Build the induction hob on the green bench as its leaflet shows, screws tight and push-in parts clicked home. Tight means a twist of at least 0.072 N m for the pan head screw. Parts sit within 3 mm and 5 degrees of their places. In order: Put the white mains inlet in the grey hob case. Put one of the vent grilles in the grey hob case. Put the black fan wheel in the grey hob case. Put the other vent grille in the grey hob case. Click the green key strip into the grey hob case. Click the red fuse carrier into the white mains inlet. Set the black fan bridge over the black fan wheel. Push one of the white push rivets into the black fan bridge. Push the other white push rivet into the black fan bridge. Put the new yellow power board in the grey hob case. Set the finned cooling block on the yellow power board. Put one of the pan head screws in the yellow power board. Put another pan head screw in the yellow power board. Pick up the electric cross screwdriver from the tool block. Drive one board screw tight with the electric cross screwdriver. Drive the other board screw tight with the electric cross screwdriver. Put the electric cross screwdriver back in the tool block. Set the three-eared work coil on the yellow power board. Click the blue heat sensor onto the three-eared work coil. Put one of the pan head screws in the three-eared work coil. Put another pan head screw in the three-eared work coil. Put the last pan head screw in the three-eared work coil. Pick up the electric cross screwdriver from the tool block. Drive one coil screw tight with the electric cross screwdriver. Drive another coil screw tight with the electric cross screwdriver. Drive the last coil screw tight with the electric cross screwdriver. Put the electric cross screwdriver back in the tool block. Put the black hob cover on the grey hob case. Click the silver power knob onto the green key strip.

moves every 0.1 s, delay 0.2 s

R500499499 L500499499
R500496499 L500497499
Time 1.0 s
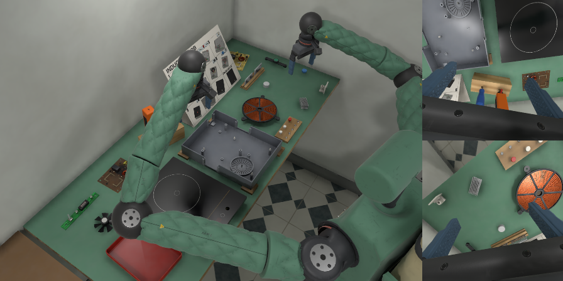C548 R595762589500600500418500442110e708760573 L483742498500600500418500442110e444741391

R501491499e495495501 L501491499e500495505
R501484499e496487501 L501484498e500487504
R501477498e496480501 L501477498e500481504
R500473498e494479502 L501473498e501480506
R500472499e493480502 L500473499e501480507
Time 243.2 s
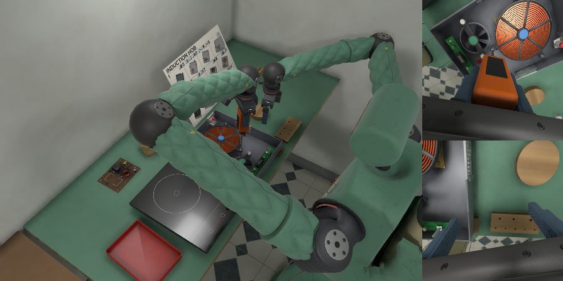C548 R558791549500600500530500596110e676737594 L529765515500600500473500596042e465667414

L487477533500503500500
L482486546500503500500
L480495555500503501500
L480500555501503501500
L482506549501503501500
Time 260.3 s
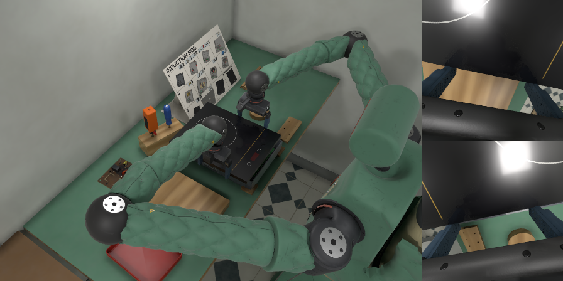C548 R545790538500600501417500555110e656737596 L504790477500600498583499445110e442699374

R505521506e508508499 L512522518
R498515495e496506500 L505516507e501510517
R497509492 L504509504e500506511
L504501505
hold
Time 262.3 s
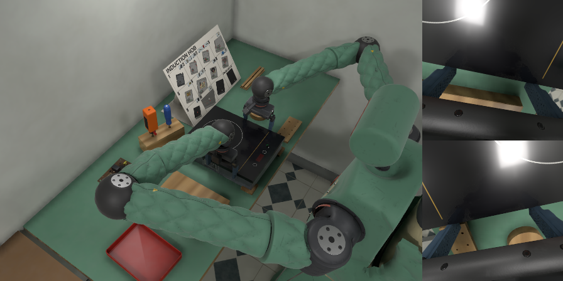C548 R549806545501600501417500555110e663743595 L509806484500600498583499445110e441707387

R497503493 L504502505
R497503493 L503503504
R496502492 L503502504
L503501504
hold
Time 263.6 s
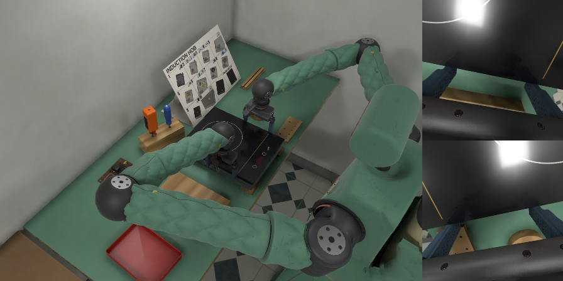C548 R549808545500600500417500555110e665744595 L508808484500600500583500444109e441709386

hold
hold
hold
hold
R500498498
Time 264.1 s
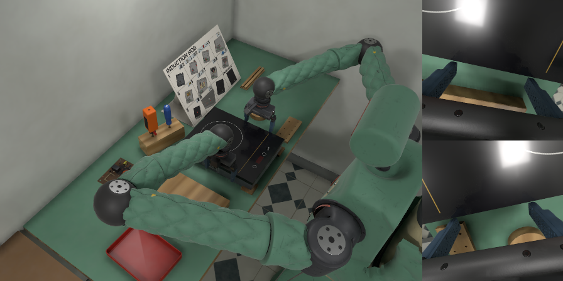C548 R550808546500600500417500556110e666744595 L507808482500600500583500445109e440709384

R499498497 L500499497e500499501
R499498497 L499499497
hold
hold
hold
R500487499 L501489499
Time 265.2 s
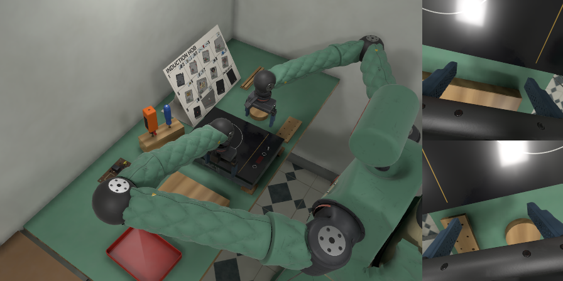C548 R551794552500600500417500555098e669739595 L509792482500600500583500445109e442702382

R516493563 L514463501
R515499563500500499489 L510478500
R514503563 L505489499
R513504562501500500490
R515506563e511500497
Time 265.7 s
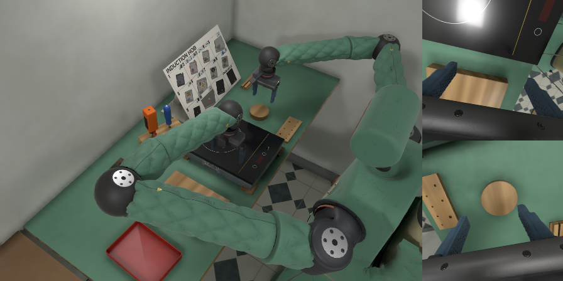C548 R558792581500600499417501555078e683738592 L514779483500600500583500445109e445693381

R516508563501500500490
R515511561
R514514561501500500494
R513520558
R512525550
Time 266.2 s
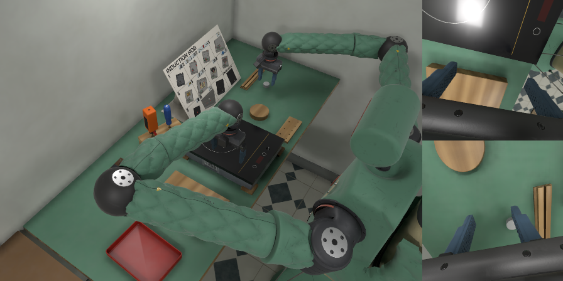C548 R565798614500600499417501555052e689739590 L514779483500600500583500445109e445693381

R508527532
R504526515
R500519503e490503503
R500511499501500500503e493502502
R499503499
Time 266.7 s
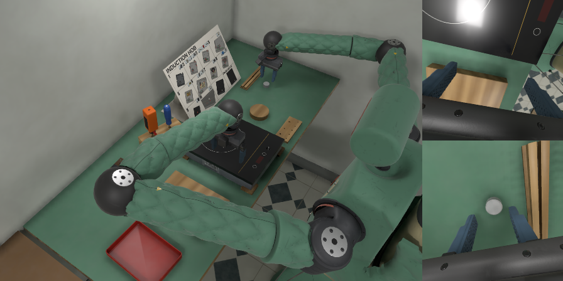C548 R569812630500600500417501555052e688742590 L514779483500600500583500445109e445693381

R500501499500500500496
hold
hold
hold
hold
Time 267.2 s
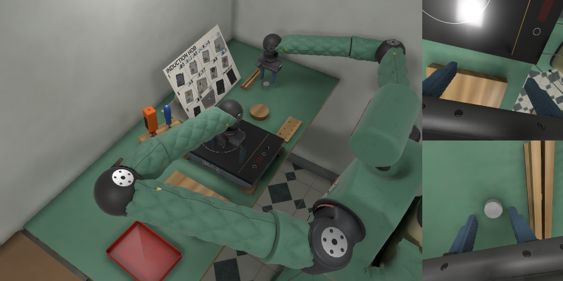C548 R568813630500600500417500555050e688743590 L514779483500600500583500445109e445693381

R499502498
R499507499
R499511499500501500500
R500511499
R500510499
R500508499
R500504498
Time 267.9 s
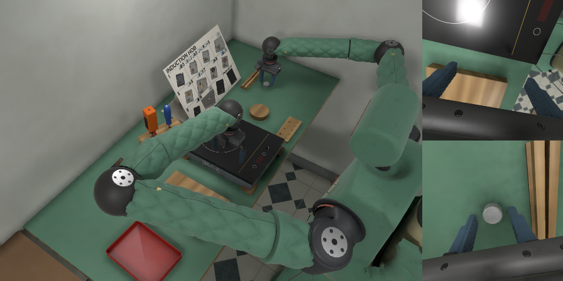C548 R568819630500600500417500556050e687744591 L514779483500600500583500445109e445693381

hold
hold
R500498499501500500460
R500498499500500500460
R500498499500500500460
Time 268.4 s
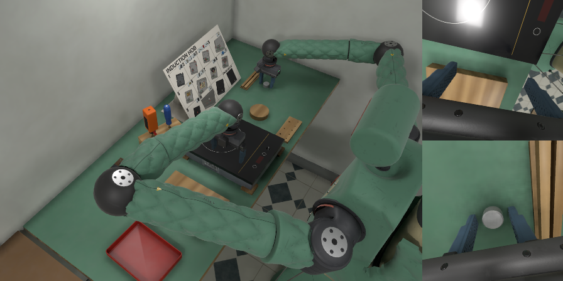C548 R568820630500600500417500556050e687745591 L514779483500600500583500445109e445693381

R500498499500500500465
hold
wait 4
R501486498
R500474493
R498465477
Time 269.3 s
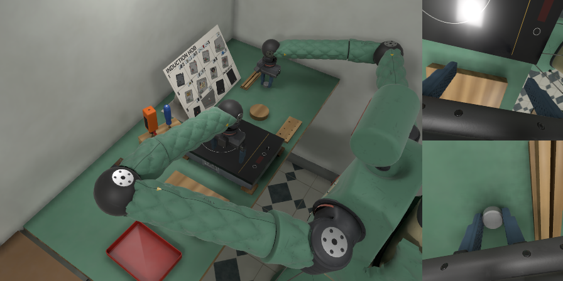C548 R568820630500600500417500556031e687744591 L514779483500600500583500445109e445693381

R496465459
R494467445e501493500
R494473438e501494500
R493478435e498496501
R493481435e494496502 Le500502505
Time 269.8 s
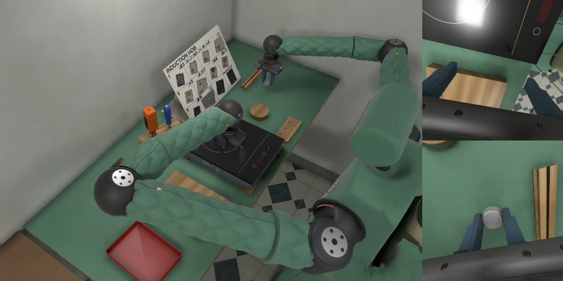C548 R566804612500600501417500556031e691740590 L514779483500600500583500445109e445693381

R493482434
R493482432
R493482433
R494484433
R493485432e476496508
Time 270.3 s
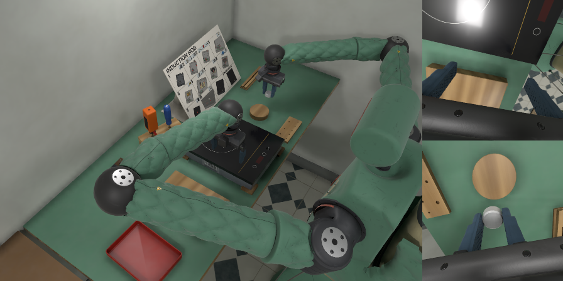C548 R563795579500600501417500556031e688738591 L514779483500600500583500445109e445693381

R493486433e471495508
R493486431e465495508
R493488431e461498509
R492491431e453497508
R492494431
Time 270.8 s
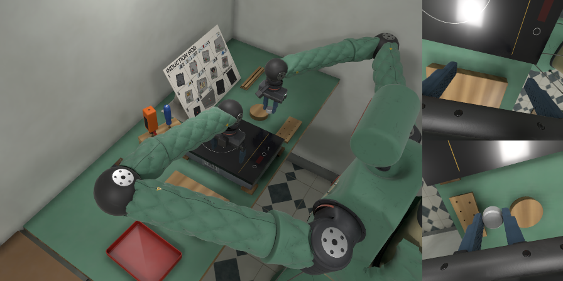C548 R561788546500600501417500556031e675736594 L514779483500600500583500445109e445693382

R493502433
R494510439
R496519458
R498522478
R500518492
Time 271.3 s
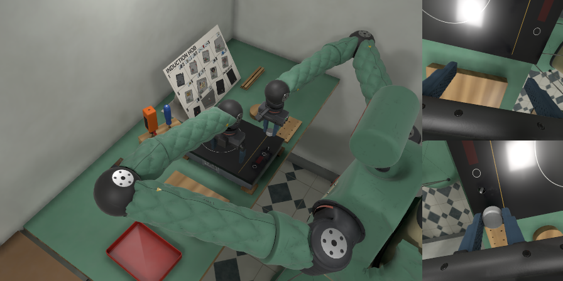C548 R557790513500600500417500556031e650737596 L514779483500600500583500445109e445693382

R501511497
R500505499
hold
hold
hold
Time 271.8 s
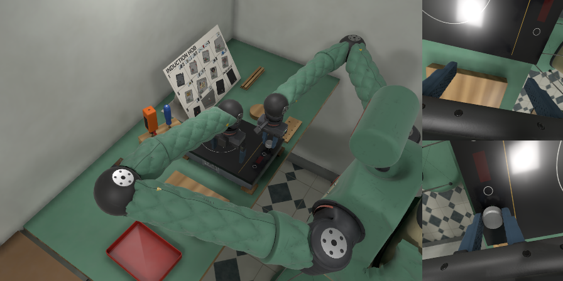C548 R557797510500600500417500556031e648741596 L514779483500600500583500445109e445693382

hold
R501501499
R501503499e500501500
R501504499e500501500
R500504499
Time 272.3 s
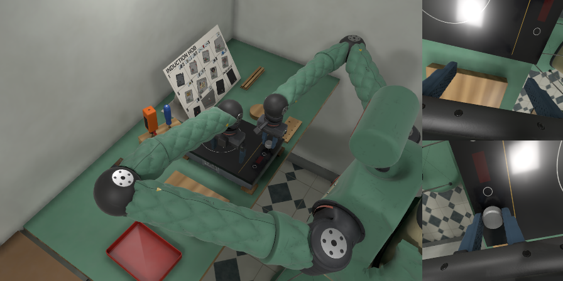C548 R557798510500600500417500556031e648741596 L514779483500600500583500445109e445693382

R500505499
R500504499
R500504498
R500505498
R500505499
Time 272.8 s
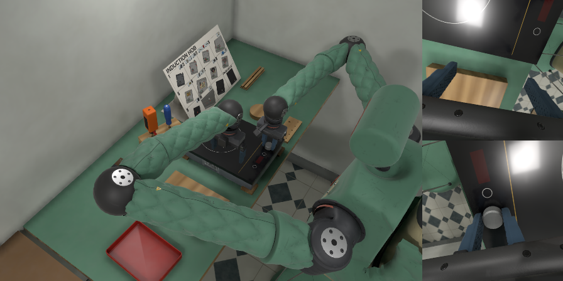C548 R557801510500600500417500556031e648742596 L514779483500600500583500445109e445693382

R500504499
R500504500
hold
hold
R500501500
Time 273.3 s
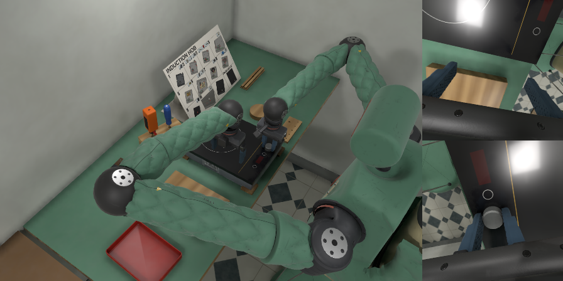C548 R557802510500600500417501556031e649743596 L514779483500600500583500445109e445693382

R500499500501500500514
R500498500
hold
hold
hold
hold
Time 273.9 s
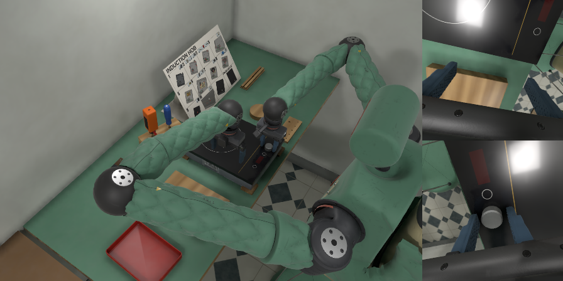C548 R557802511500600500417500556045e648743596 L514779483500600500583500445109e445693382

R500486498
R498473499500500500508
R490463504e494481501
R479459510500500500512e489479500 Le499504502
R469455516e482479499
R465456518500500500505e480482499
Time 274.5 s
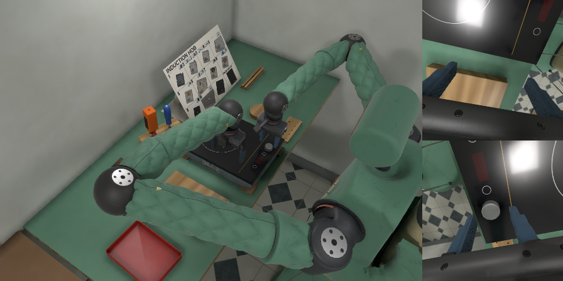C548 R555791512500600500417500556062e646736596 L514779483500600500583500445109e445693382

R469463515e482485499
R478472511e486490499
R489485505e490497499
Re496500500
hold
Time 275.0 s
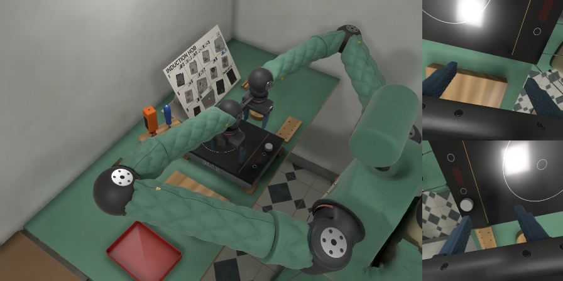C548 R540773520500600500417500556070e639728595 L514779483500600500583500445109e445692382

hold
hold
hold
hold
hold
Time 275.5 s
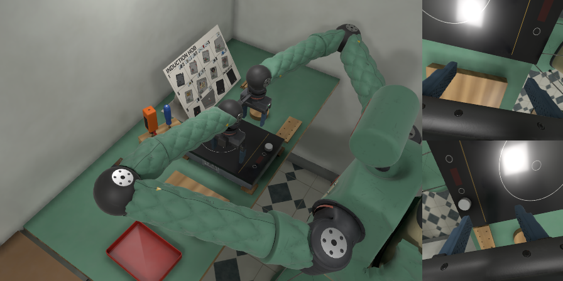C548 R540772520500600500417500556070e639728595 L514779483500600500583500445109e445693382

hold
hold
hold
hold
hold
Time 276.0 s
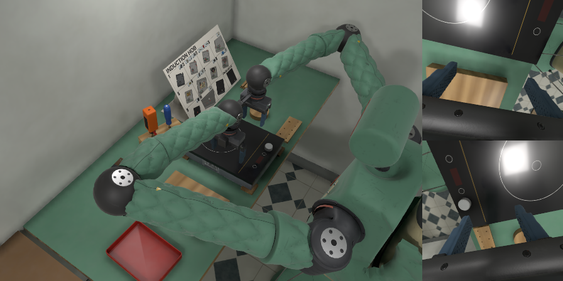C548 R540773520500600500417500556070e639728595 L514779483500600500583500445109e445693382

done
